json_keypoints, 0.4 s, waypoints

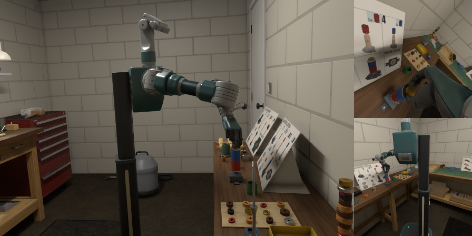R 422 -211 180, 1 1 -100, -2 -100 -1, 24, tips 14 27 125, 24 65 126, 6 67 126, -10 43 55, -22 42 51. Base. Camera -111 -1448 515, 20 97 -14, 98 -21 -5
{"arm": {"points": [420.2, -212.9, 300.1, 421.9, -189.3, 180.4, 421.2, -233.2, 179.8], "thumb": [14.5, 26.6, 124.9], "index": [23.7, 64.5, 125.5], "middle": [6.1, 66.6, 125.5], "ring": [-10.5, 43.2, 55.5], "little": [-22.0, 41.8, 50.5]}, "base": [0.0, 0.0, 0.000]}

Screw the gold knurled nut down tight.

{"arm": {"points": [420.3, -213.6, 299.7, 408.5, -184.3, 180.2, 431.2, -239.4, 179.3], "thumb": [15.2, 18.1, 124.0], "index": [23.6, 73.7, 125.5], "middle": [6.1, 74.7, 125.4], "ring": [-10.5, 41.7, 59.5], "little": [-21.4, 40.3, 53.5]}, "base": [0.1, 0.0, 0.000]}
